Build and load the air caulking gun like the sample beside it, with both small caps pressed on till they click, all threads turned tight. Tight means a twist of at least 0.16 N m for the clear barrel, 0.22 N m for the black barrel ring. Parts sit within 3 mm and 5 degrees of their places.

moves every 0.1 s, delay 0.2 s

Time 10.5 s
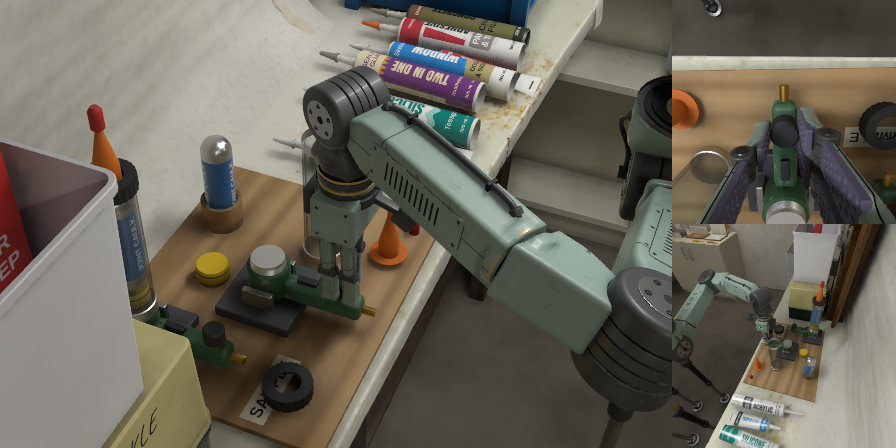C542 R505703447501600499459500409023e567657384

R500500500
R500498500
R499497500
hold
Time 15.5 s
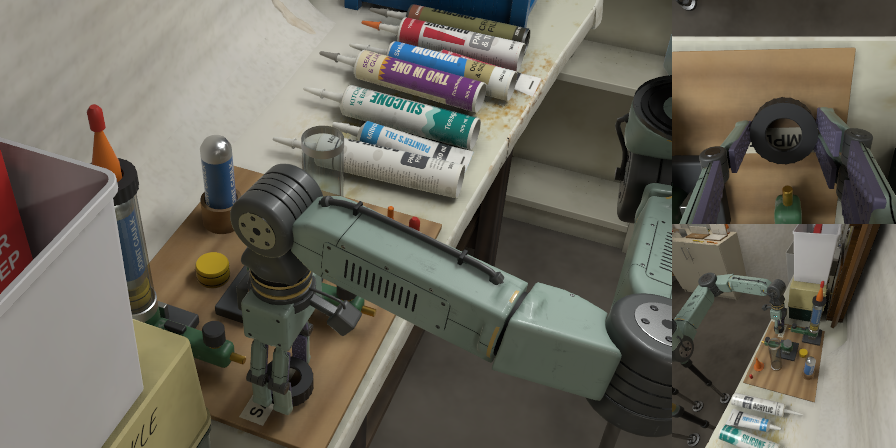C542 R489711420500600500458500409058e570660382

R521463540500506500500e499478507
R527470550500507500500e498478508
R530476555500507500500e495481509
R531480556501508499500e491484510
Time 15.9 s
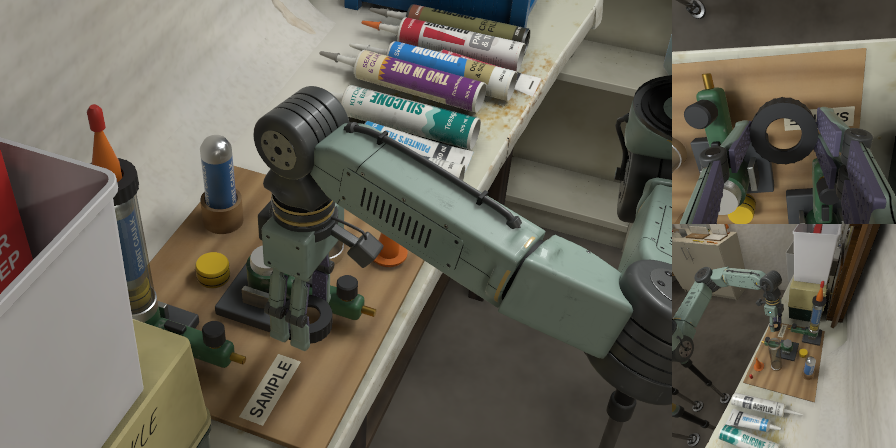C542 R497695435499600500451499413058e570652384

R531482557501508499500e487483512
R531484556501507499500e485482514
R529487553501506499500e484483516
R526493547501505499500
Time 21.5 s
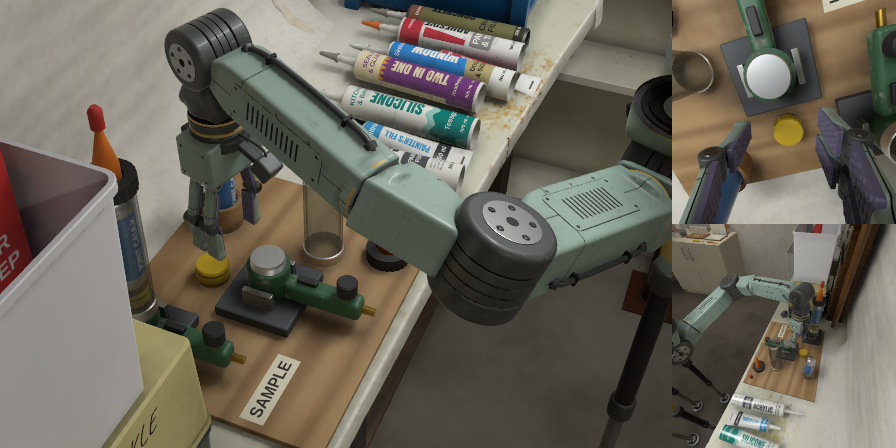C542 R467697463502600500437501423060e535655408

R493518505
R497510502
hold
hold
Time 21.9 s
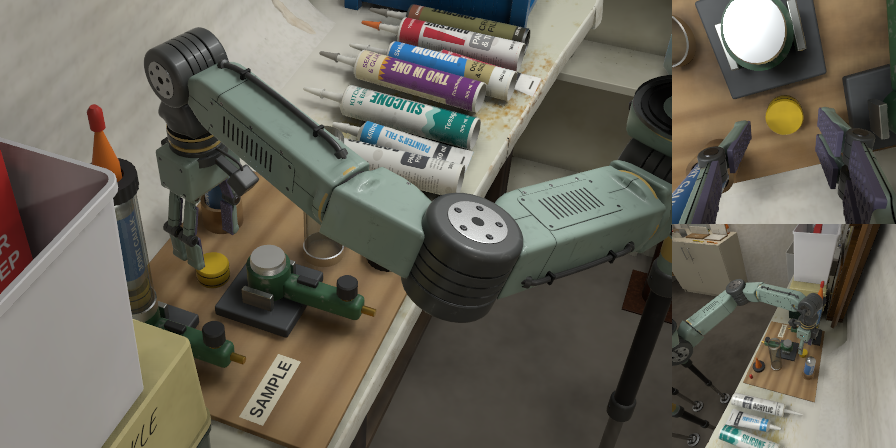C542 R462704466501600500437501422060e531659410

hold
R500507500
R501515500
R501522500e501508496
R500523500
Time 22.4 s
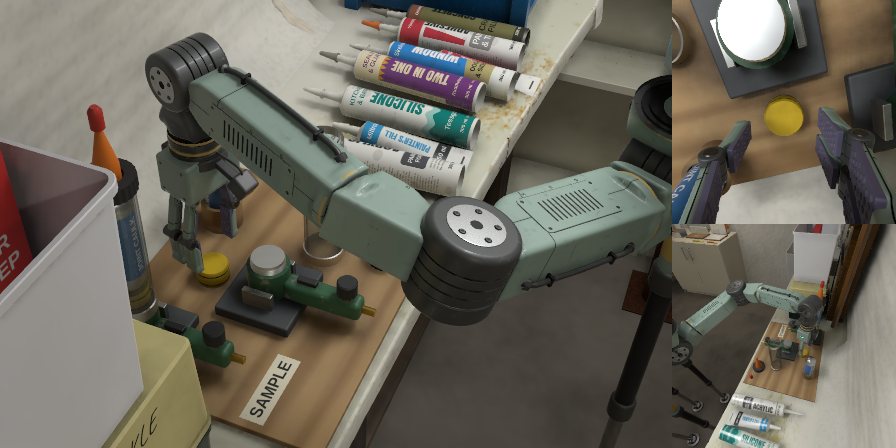C542 R462707466500600500437500422060e531661409

R500519500
R500514500
R500507500
hold
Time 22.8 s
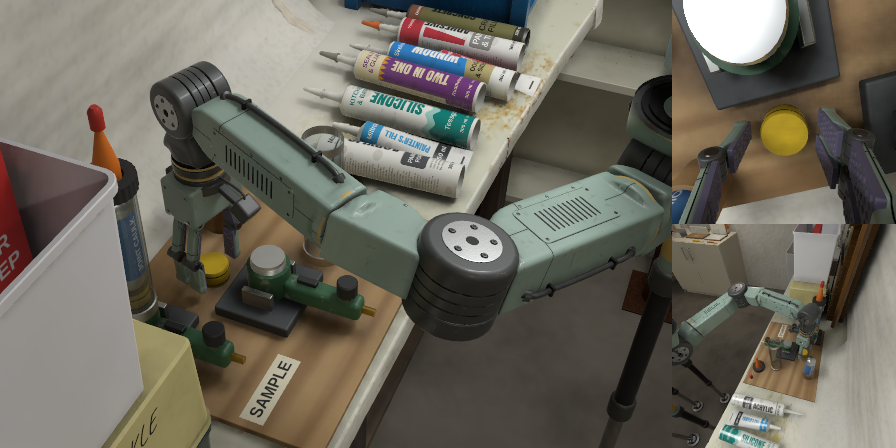C542 R462715466500600500437500422060e531664408

hold
hold
R500500500500500500480
hold
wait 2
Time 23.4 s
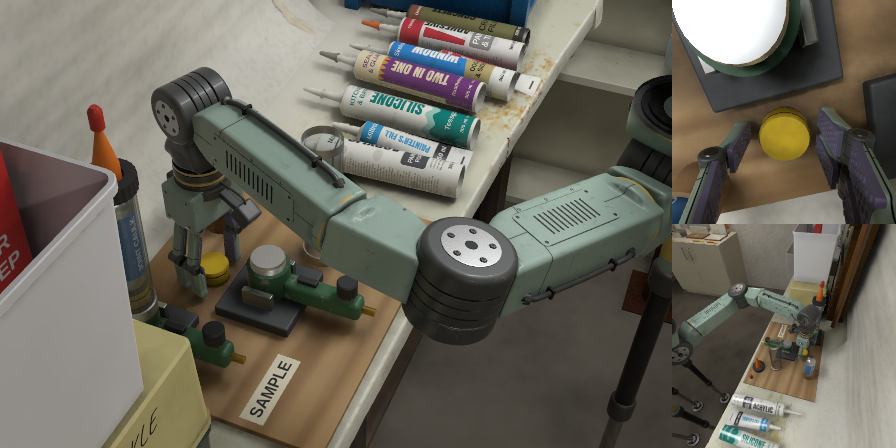C542 R462716466500600500437500422058e531664408

hold
R500499500500500500497
R500495500
R500488500
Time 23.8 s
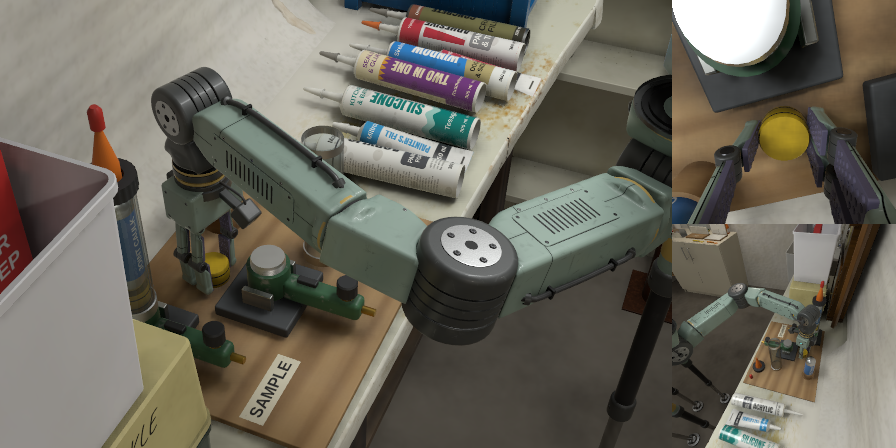C542 R462716466500600500437500422041e531664408

R501478499500496500500
R504468498500490500500e505480501
R511460495500484500500
R519455491500479500500
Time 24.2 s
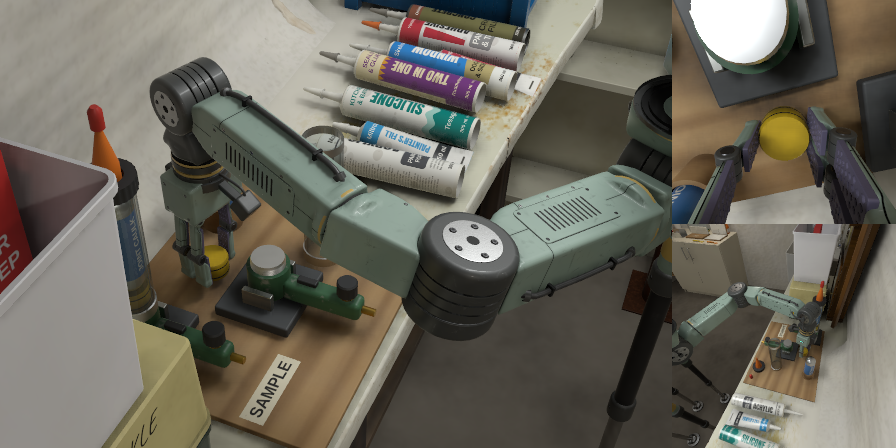C542 R463710466500600500440500420041e532660409

R526458487500478500500
R531465485500478500500e526476484
R531479486500482499500
R526493488500487499500
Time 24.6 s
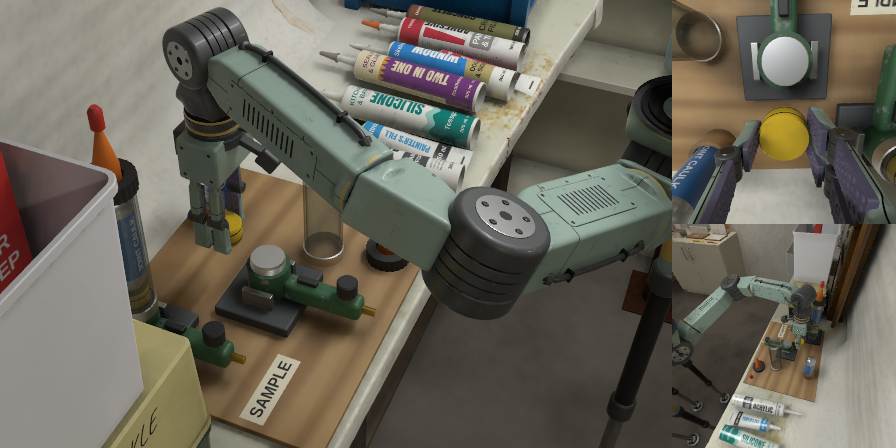C542 R471692461499600500465500406041e541650404

R518505491500491499500
R509511495
R503510499500498500500
hold
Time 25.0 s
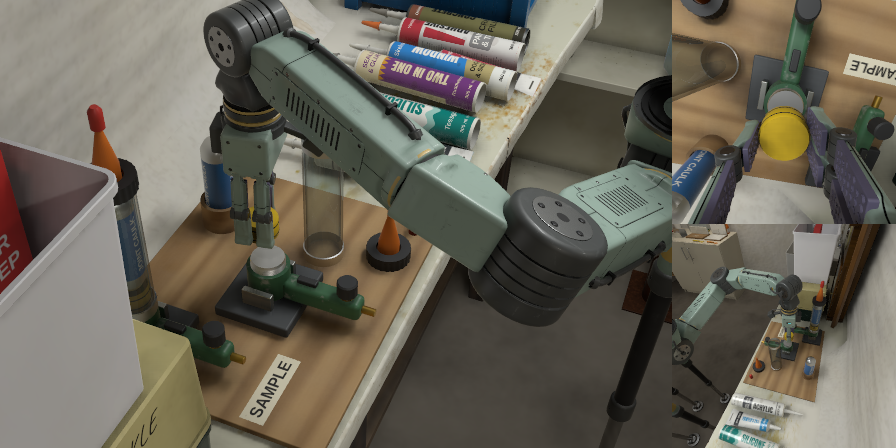C542 R481690457500600500483500401041e547649398

hold
R500500500500500499500
hold
hold
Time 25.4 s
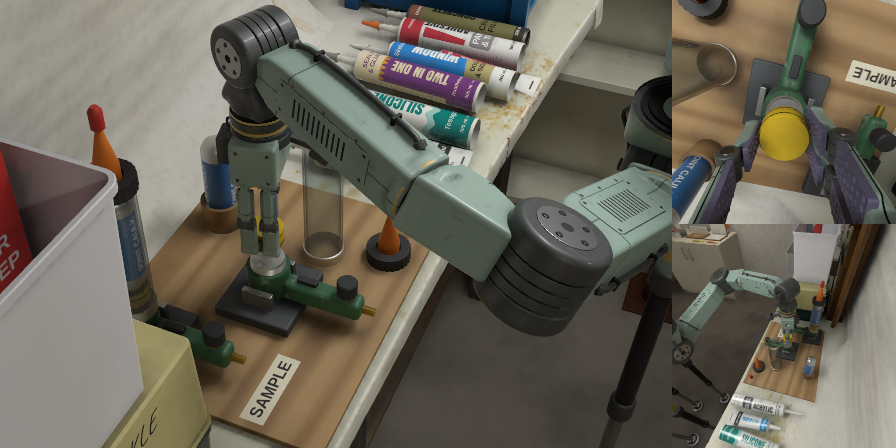C542 R481692457499600500483500401041e547650398

R500503499
R500506499
R500509500
R500510500
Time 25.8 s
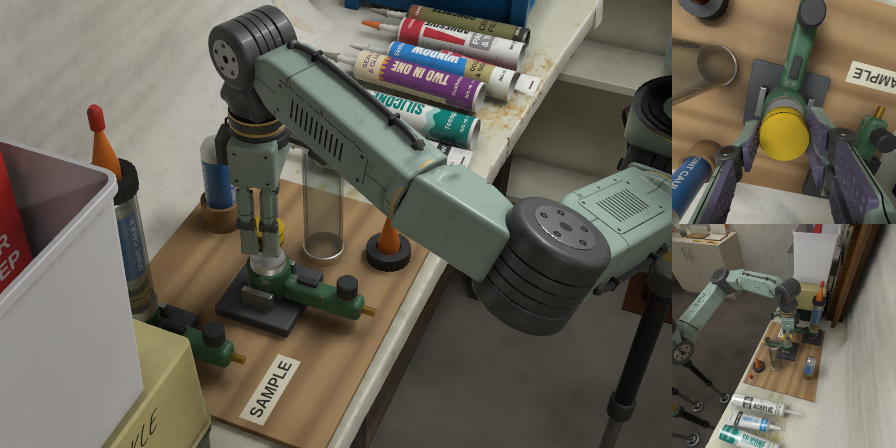C542 R481693457500600500483500401041e547650398

R500509500
R500508500e501502498
R500507500e501500499
R500505500
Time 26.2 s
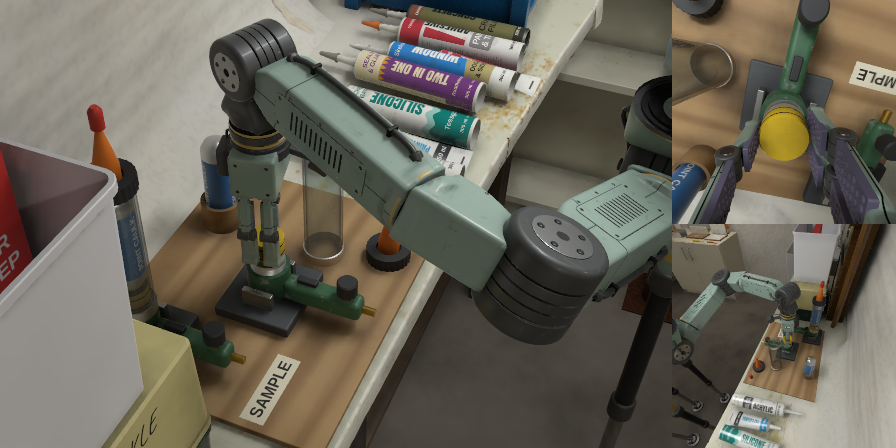C542 R481697457500600500483500401041e547652397

hold
hold
R500501500500500500512
hold
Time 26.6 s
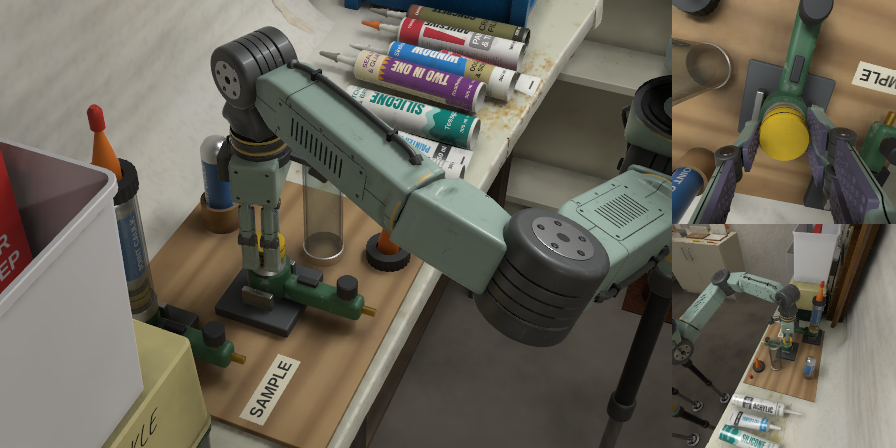C542 R481698457500600500483500401041e547652397

hold
hold
hold
hold
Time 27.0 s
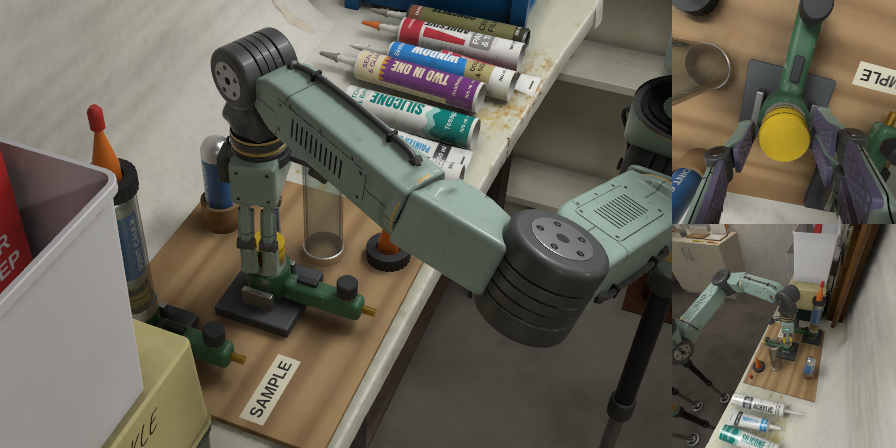C542 R481698457500600500483500401053e547652397

R500491500
R501479500500498500500
R504466504500489500500
R508457510500478500515e505470511
R514455518500466500500
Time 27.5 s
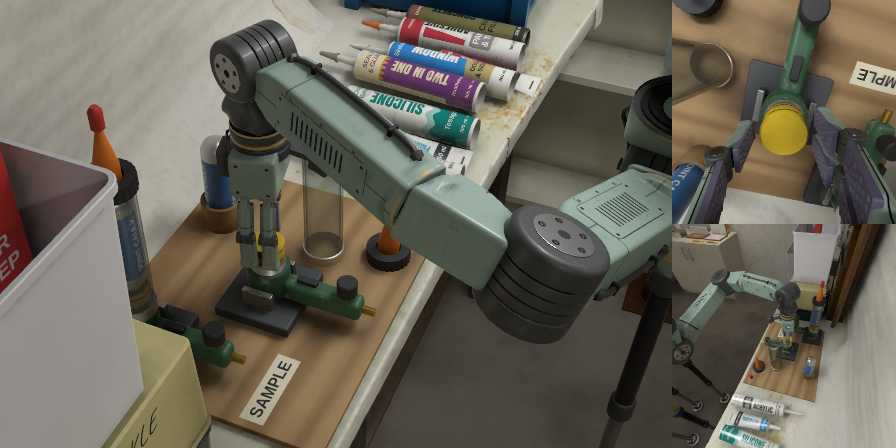C542 R481693457500600500486500401053e547649398

R519457525500458500500e504472514
R522462528500455500500e500481513
R522467527500458500500e497486512
R521473525500465500500e498487512
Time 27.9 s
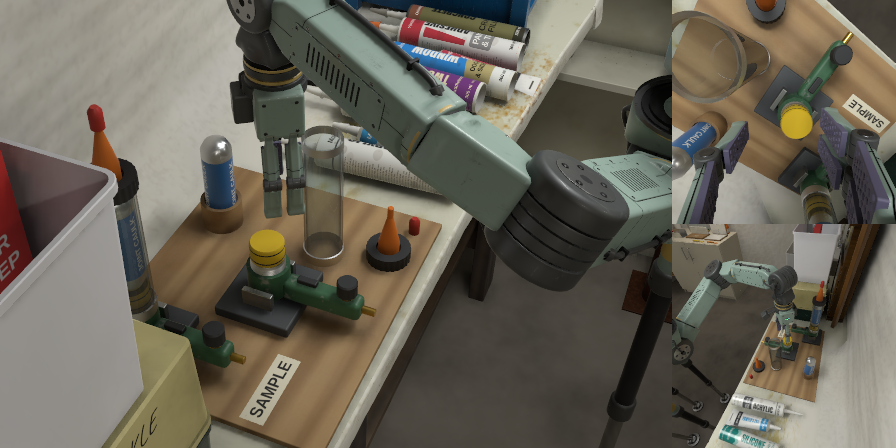C542 R488675465500600500535500406068e549637404

R518479522500473499500e495493510
R514488517500482499500e495496508
R509496512501490499500
R505500507
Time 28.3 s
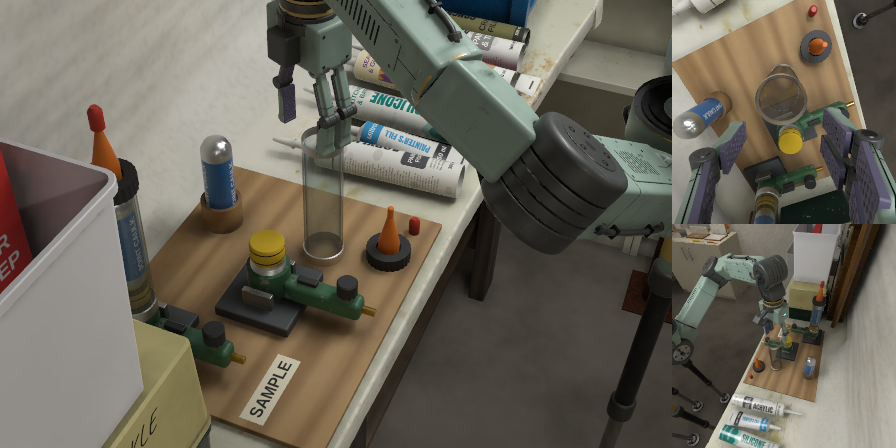C542 R496664475500600499574500432068e548633408

hold
R500500500500500500500
hold
R500501499
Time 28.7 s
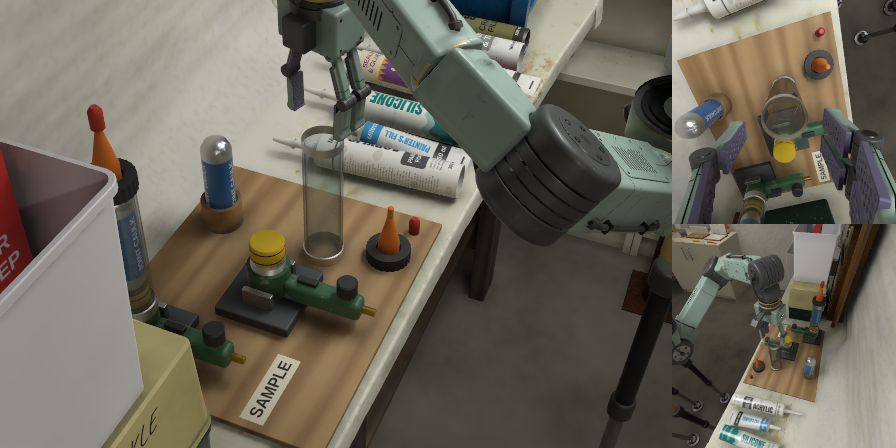C542 R498664477500600500577500437068e548633408

R500506500
R500513500
R500521500
R500527499
R500530500
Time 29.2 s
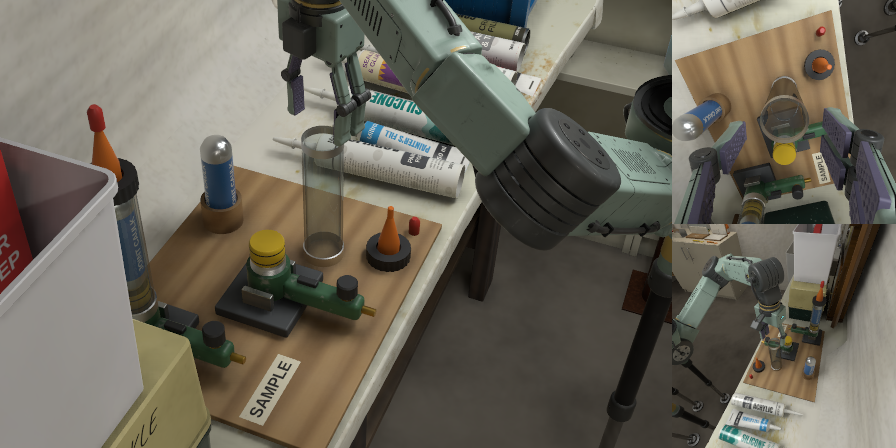C542 R498666477500600500577500437068e547634408

R500530500e499511493
R500527500e500508494
R500522500
R500516499
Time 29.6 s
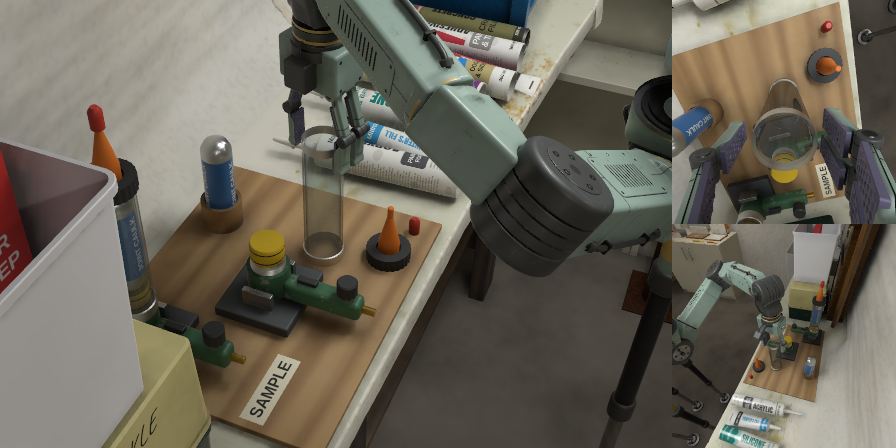C542 R498679477500600500577500437068e547639404

R500511500
hold
R500502500
hold
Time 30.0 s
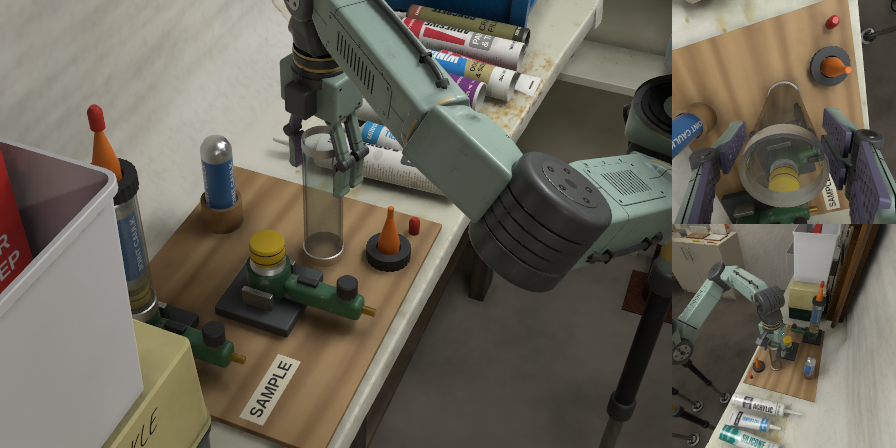C542 R498685477500600500577500437068e546641403

hold
R500500500500500500478
hold
hold
hold
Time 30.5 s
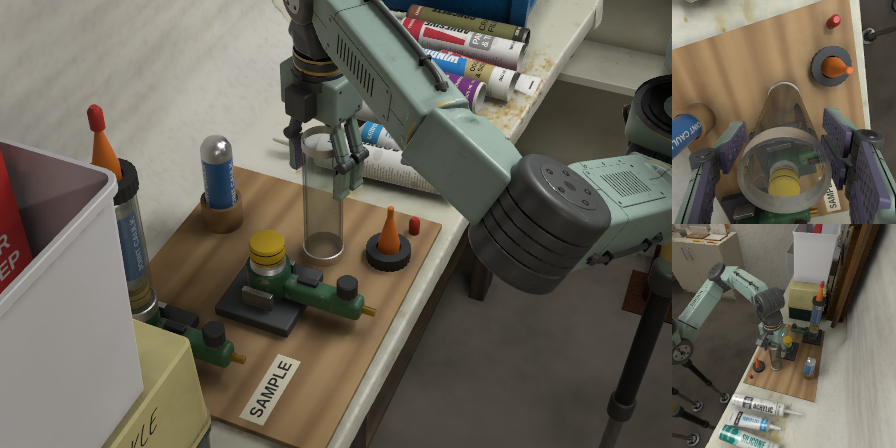C542 R498686477500600500577500437065e546642403

hold
hold
R500495500500499500500
R500486500500497500495
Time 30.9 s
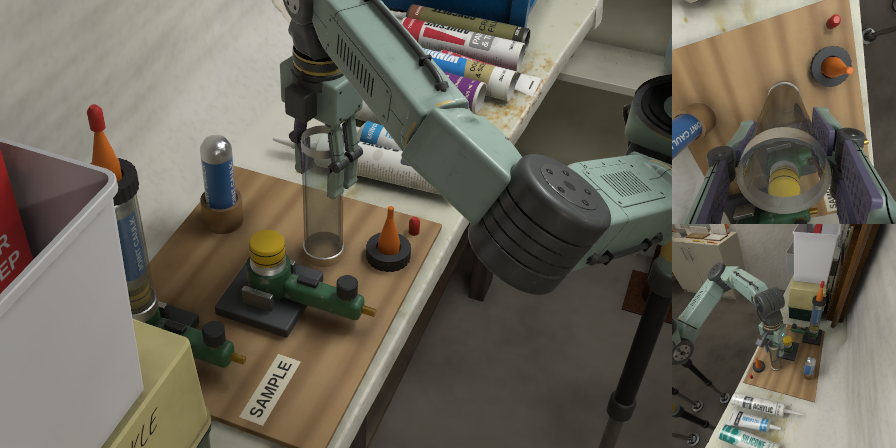C542 R498686477500600500577500437050e546642403

R499473499500490500500
R498461497500480500500e501488507
R494454492500469500500e504483509
R487453485500461500500e506482509
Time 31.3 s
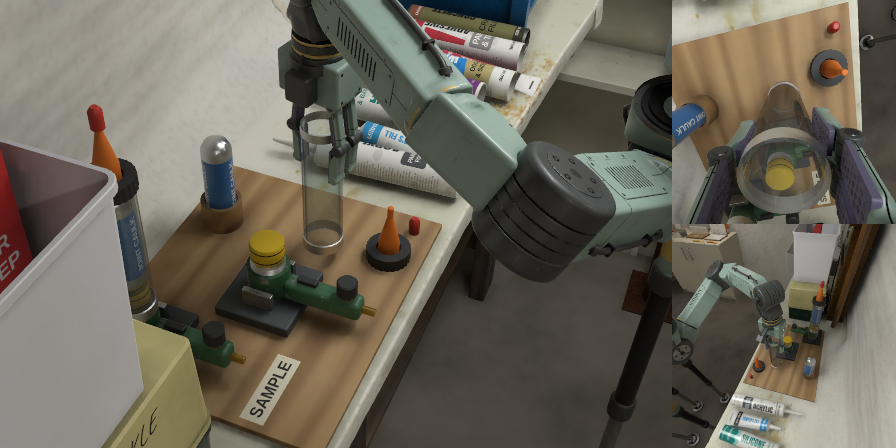C542 R497676477500600500586500449050e547638405

R480459476500457500500e505485508
R476470469500459500500e505489505
R474482467499464500500
R476491470499472501500
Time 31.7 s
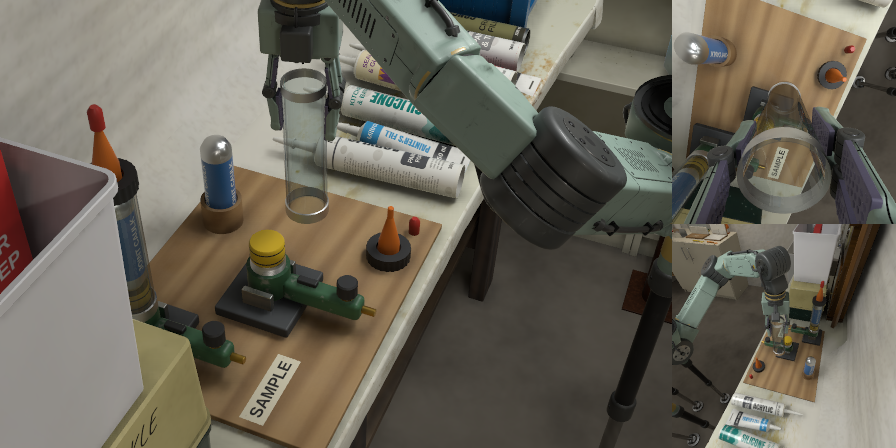C542 R490659468501600501600499504050e549632408

R481498476499481501500
R487504483499489501500
R492505491500495500500
R497503497
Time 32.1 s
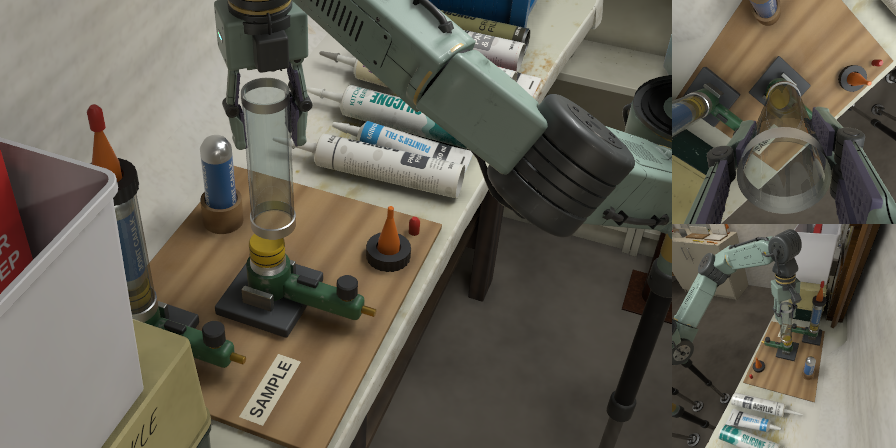C542 R482657457500600500594500534050e550630408

hold
hold
R500500500
R500502500
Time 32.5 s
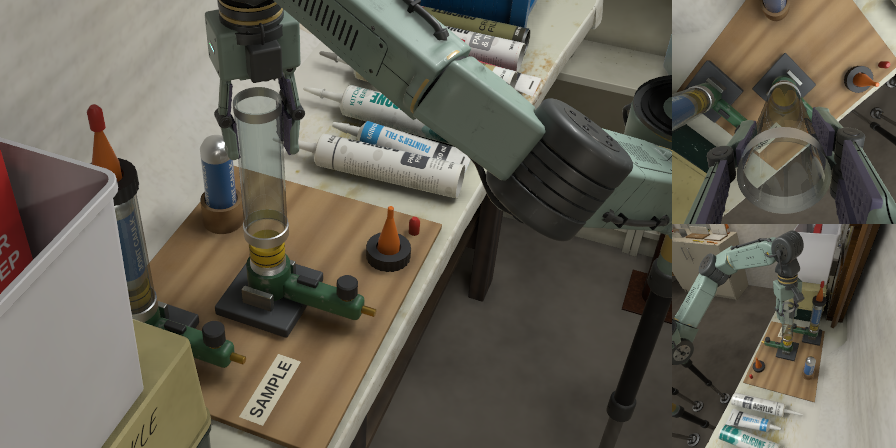C542 R481658457500600500594500535050e550631408

R500505500
R500509500499500501500
R500512500
R500513500500500500500
R500514500
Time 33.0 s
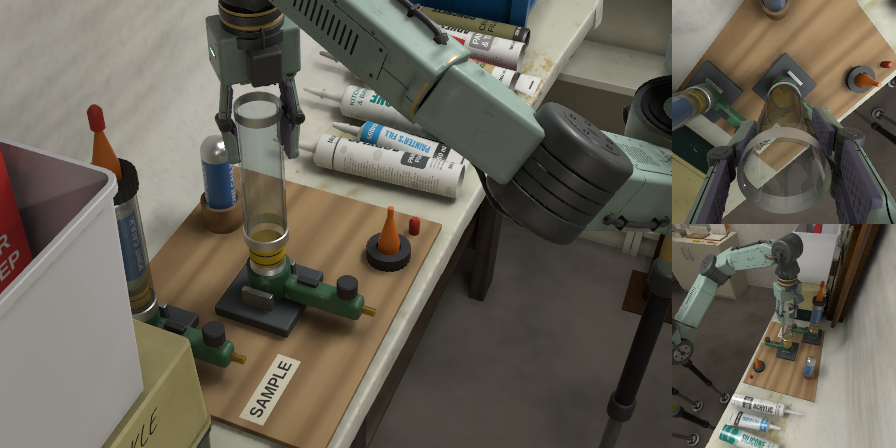C542 R481661457499600499594501535050e550632407

R500514500e502503496
R501512501
R501509500
R500507500
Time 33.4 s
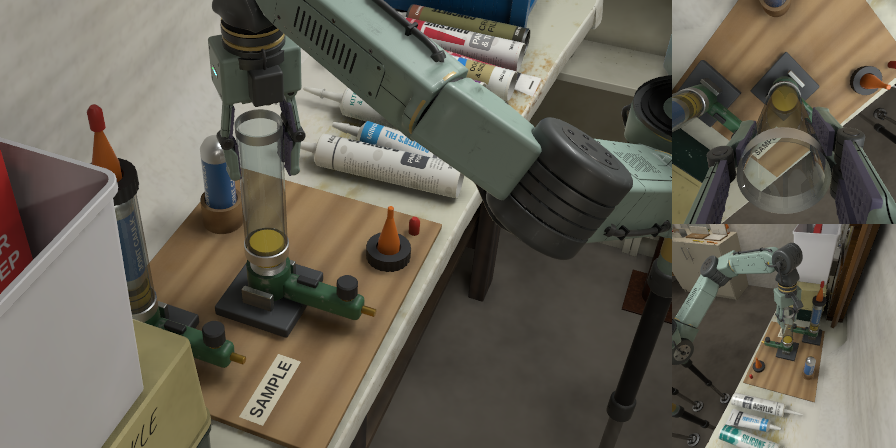C542 R481667457500600500594500535050e550634405

R499505500
R500502500
hold
hold
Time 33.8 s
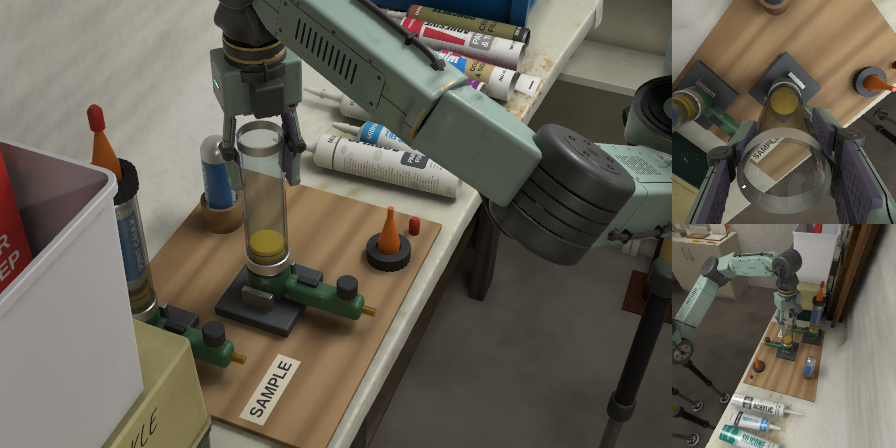C542 R481669457500600500594500535050e550635404

R500501500500524500500
R500501500500548500500e491517496
R500501500500558500500
R500501500500559500500e489519497
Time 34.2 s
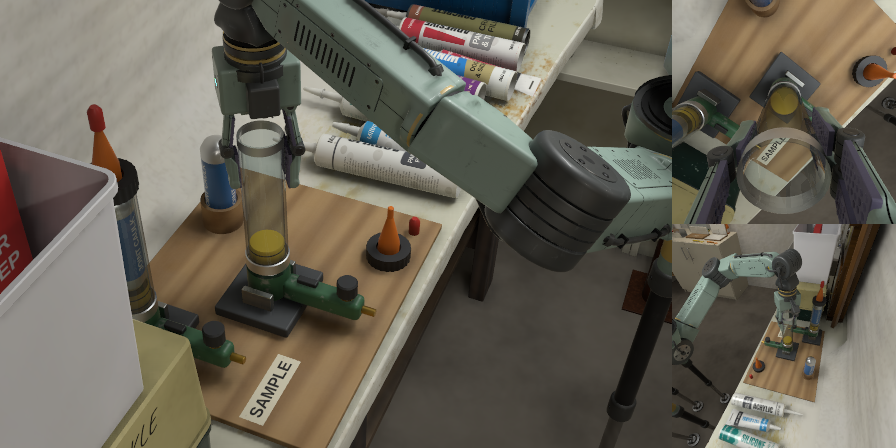C542 R481669457500600500599500514050e549636404

R500501500500561500500
R500501500500560500500e496507499
R500501500500561500500e499503499
R500501499500560500500e503497499
